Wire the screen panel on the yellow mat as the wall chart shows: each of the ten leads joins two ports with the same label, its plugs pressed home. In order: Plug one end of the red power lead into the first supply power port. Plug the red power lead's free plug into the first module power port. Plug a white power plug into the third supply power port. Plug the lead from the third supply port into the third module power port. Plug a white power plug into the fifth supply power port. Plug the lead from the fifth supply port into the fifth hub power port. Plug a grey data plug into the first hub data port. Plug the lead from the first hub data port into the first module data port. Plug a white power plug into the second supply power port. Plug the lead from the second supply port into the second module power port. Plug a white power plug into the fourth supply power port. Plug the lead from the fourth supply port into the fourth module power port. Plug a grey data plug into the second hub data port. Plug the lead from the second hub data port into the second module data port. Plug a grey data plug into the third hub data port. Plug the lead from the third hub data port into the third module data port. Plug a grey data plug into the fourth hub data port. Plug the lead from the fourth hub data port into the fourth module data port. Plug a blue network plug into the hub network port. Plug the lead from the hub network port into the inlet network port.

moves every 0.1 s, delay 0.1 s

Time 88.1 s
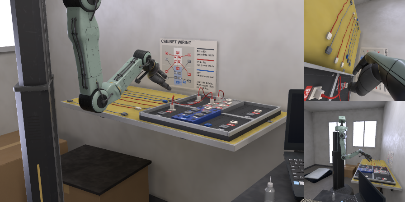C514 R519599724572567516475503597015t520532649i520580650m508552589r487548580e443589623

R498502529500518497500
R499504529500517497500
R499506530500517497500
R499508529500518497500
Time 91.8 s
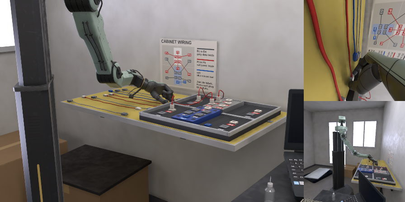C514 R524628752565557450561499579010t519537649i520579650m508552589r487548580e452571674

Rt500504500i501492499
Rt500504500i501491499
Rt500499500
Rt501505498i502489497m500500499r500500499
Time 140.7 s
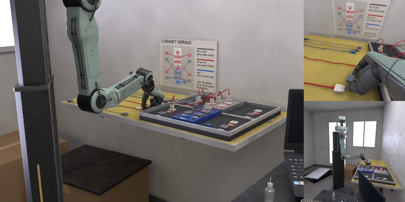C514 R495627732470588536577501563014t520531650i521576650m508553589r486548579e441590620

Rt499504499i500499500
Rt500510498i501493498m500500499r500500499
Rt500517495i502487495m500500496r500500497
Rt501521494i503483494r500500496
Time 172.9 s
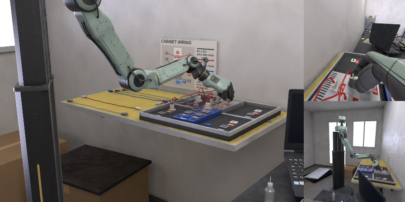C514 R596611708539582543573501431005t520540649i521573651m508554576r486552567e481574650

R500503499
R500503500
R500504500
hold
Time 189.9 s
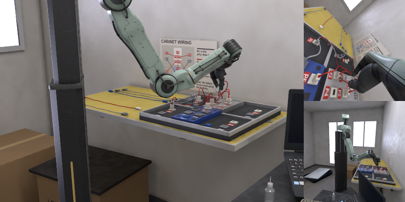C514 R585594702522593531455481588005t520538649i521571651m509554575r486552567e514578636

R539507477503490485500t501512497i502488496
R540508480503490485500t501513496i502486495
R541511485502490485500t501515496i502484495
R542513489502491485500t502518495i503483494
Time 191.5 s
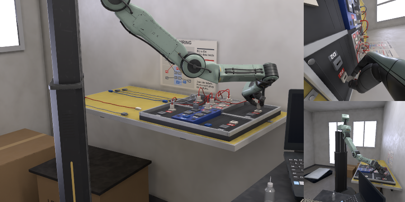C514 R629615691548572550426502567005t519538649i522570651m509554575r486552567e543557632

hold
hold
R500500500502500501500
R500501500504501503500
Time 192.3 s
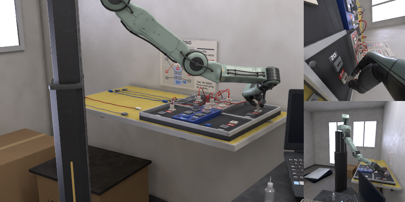C514 R629616691545571555427494568006t519538649i522571651m509554575r486552567e545554631

R500501500
R500502500
R500502500
R500503500500500501500
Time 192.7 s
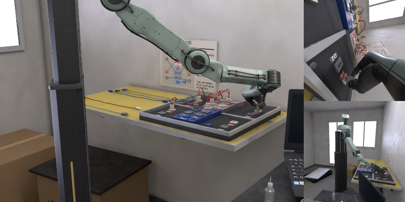C514 R629616691544570557427490568006t519538649i522571651m509554575r486552567e547553631

R500503500501501501500
R501503500501501501500
Rt501512497i501488496
R501502500500500501500t502513497i502486496
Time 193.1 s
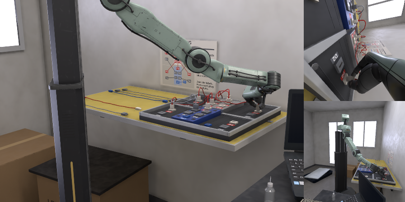C514 R629617691543570557428488569005t519538649i522571651m509554575r486552567e548551630

Rt502515496i502484495
Rt503517496i503482494
Rt503518495i504480493
Rt503520494i504479492
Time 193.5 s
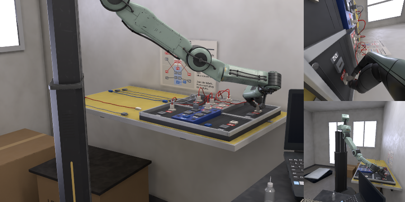C514 R629617691543570557428488569005t519538649i521571651m509554575r486552567e549550630

hold
hold
Rt503522493i503478491
Ri503477491
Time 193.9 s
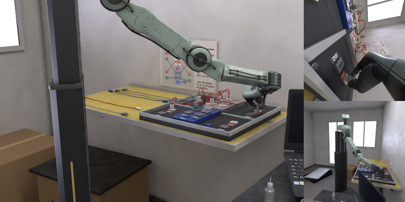C514 R629617691543570557428488569005t519539649i522570651m509554575r486552567e549550630

R499502500501499498500
R499503500501499497500t504522493
R499503500501498496500
R500503500501498496500
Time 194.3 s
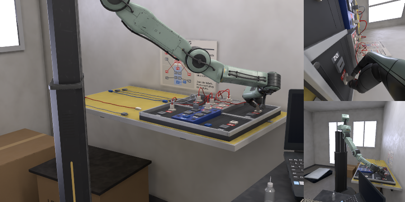C514 R628617691544568559427489568004t519539649i522570651m509554575r486552567e548551630

R501505500502500500500
R501507500503503503500
R501509500
R501511501
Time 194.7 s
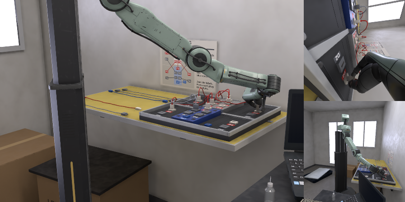C514 R629618691545566561427487568004t519539649i522570651m509554575r486552567e549550630

hold
hold
hold
hold
R500504502499499499500
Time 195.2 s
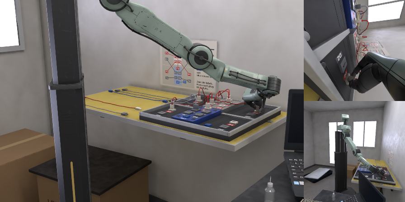C514 R629619691545565561428486568004t518539649i522571651m509554575r486552567e550548630

R499502502498498498500
R499501501497498498500
R499501501497498498500
hold
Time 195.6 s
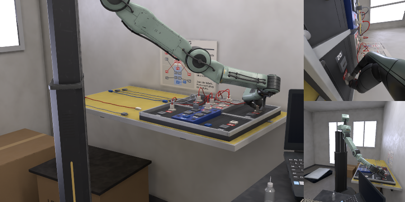C514 R628619691545566560426491566004t519539649i522570651m509554575r486552567e548551630

hold
hold
Rt502511497i501488496
R499500500t500499500i500499500
Ri500501500
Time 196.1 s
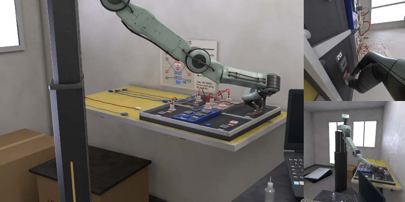C514 R628619691545566560425491566005t519538649i521571651m509554575r486552567e547552630

hold
Rt501500500i500501500
Ri500501500
Rt501496499i500505499m500500501r500500501
Rt500493499i499508499m500500502r500498505
Rt500494499i499506499m500498508r500499506
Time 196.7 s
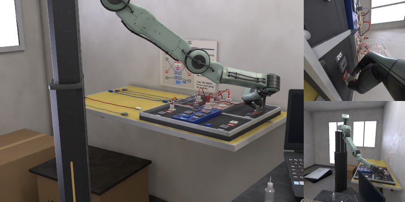C514 R628619691545566560425492566010t520535649i522573651m509554576r486552568e547552630

Rt500499500i499503500m500500507r500499506
Rt500502500m499501506r500499506
Rt500503500m499501504r500498505
R500499499r500498504
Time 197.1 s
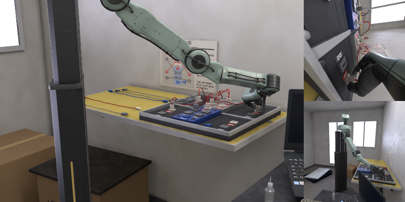C514 R628619691545566560425492566017t520531648i521580650m508554583r486550575e547552630

Rm500500503
R500499499
Rm500500502r500500501
hold
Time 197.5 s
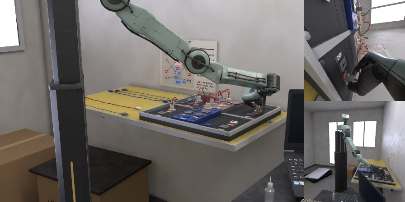C514 R628618691545566560425492566015t520533648i521580650m508554587r486548579e547552630

Rm500499501
Rm500499501
R498497498t500499500m500499501
R495493494m500500501
R492486491m500500501
R490477489
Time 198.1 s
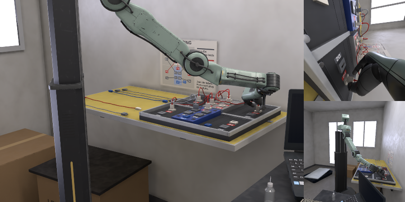C514 R628617690545566560425492566015t520532648i521580650m508553589r486548580e544555629

R489474492500501500500
R486478500500503500500
R484481505501505499500
R483482507501506499500
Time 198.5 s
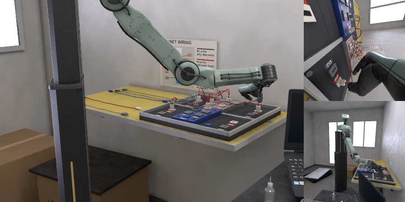C514 R622607686547567558427492568015t520532648i521580650m508553589r486548580e535565627

R482481508500507500500
R479482510500508500500
R476483511500509499500
R474483512500510499500
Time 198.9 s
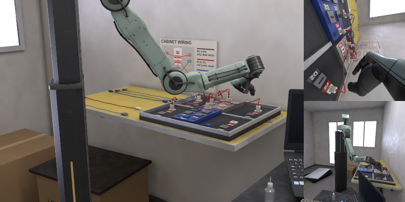C514 R614599689554567552435493576015t520532648i521580650m508553589r486548580e523574628

R469485514500511499500
R464487516500513498500
R460490518500514498500
R455493521500515499500
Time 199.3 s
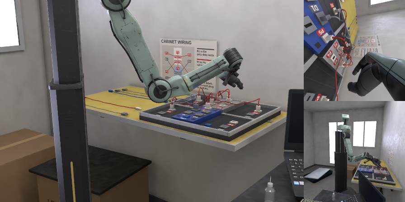C514 R601592695563566541449495586015t520532648i521580650m508553590r486548580e505583629

R452496522500516499500
R453498521500516498500
R456499520500515498500
R460499518500513498500
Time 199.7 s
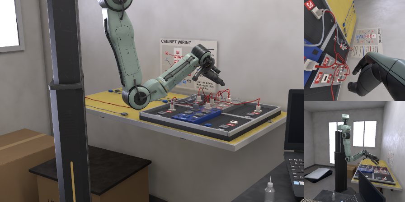C514 R581590703572565523472497596015t520532648i521580650m508553590r486548580e483589628

R464498517499512499500
R465498516499511499500
R466497516500511499500
R466495516500511499500
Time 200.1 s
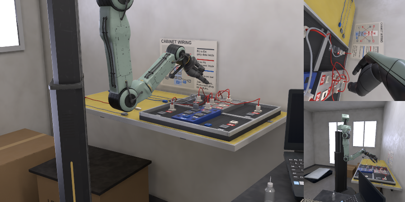C514 R564589710577564507491499600015t520532648i521580650m508553590r486548580e471590624

R468494514500509499500
R473494511500506499500
R480496508500503500500
R489499505
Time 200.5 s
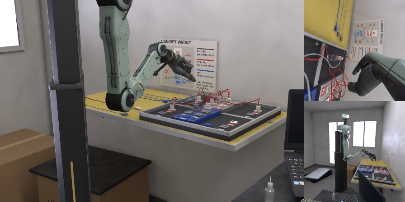C514 R550586716578562497505499600015t520532648i521580650m508553590r486548580e469590623

R496501503
hold
hold
hold
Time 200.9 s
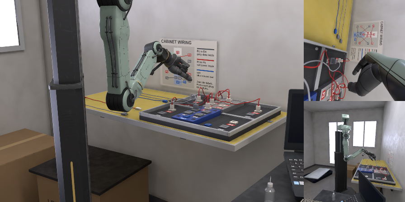C514 R547586717578562496506499600015t520532648i521580650m508553590r486548580e469590623

B497500500
B488500500
B475500500
B464500500
